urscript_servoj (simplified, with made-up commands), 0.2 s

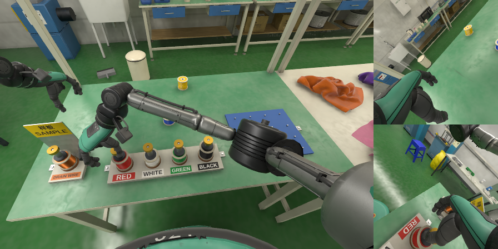R joints 55 -2 -67 77 72 -74 -43, 360 198 121, -1 0 -100, -32 95 0, 50, tips 21 10 125, 24 74 125, 6 75 125, -10 40 66, -22 39 60. L joints 46 54 -36 84 65 -62 -2, 585 342 170, 1 0 -100, -96 29 -1, 74, tips 15 -2 125, 23 -91 125, 7 -91 125, -10 -40 66, -22 -39 59. Torso joints 338. Base. Head -8 49. Camera 95 -13 570, 62 -9 -78, -13 -99 0
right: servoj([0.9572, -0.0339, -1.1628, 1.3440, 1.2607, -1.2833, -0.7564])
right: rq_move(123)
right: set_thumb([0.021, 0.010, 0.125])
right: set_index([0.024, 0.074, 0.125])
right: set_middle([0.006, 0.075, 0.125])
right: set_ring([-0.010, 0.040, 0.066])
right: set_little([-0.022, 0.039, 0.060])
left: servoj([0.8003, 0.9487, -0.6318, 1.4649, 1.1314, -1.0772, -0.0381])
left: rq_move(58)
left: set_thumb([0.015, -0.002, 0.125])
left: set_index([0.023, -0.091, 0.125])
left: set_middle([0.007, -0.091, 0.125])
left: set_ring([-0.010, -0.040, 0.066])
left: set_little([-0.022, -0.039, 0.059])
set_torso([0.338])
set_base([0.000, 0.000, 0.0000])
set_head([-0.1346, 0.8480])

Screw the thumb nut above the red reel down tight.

right: servoj([1.0172, -0.0762, -1.2121, 1.2536, 1.3235, -1.2303, -0.7790])
right: rq_move(162)
right: set_thumb([0.015, 0.026, 0.123])
right: set_index([0.024, 0.073, 0.125])
left: servoj([0.8044, 0.9438, -0.6332, 1.4566, 1.1312, -1.0784, -0.0422])
left: rq_move(59)
left: set_little([-0.021, -0.039, 0.059])
set_base([0.000, 0.000, 0.0004])
set_head([-0.1369, 0.8464])
